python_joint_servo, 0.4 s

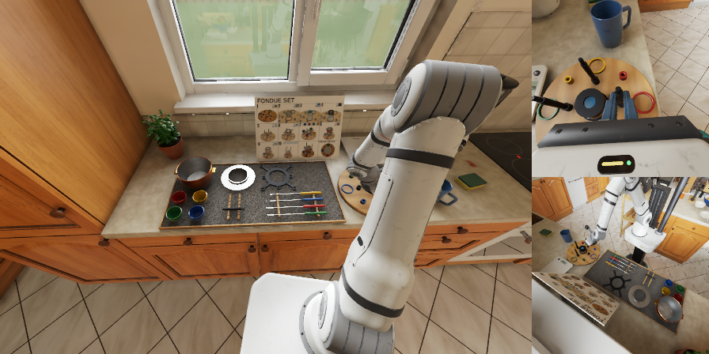R joints 11 31 122 -83 41 141, 519 -242 77, 13 -69 -71, -98 -18 0, 11. Torso joints 558. Base. Camera 2 160 687, 66 9 -75, 13 -99 0
arm.servo_j([0.200, 0.547, 2.132, -1.442, 0.720, 2.456])
arm.gripper.move(0.011)
torso.move(0.558)
base.move(0.000, 0.000, 0.000)

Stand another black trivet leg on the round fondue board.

arm.servo_j([0.200, 0.573, 2.133, -1.474, 0.717, 2.498])
arm.gripper.move(0.000)
